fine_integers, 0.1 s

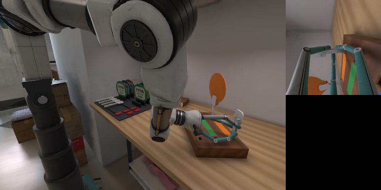R 533 -606 913, 69 -69 -23, 22 50 -84, 21, tips 0 -17 200, 14 7 199, -16 9 200. Base. Camera -16 -716 1209, 61 73 -31, 75 -66 -4
53271,-60647,91313,-2545,19827,-12548,2104,0,-1699,19968,1383,687,19915,-1589,913,19973,0,0,0

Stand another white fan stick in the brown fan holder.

53294,-60645,90916,-2581,20284,-12225,1889,0,-1673,19965,1325,750,19907,-1372,744,19892,0,-15,1
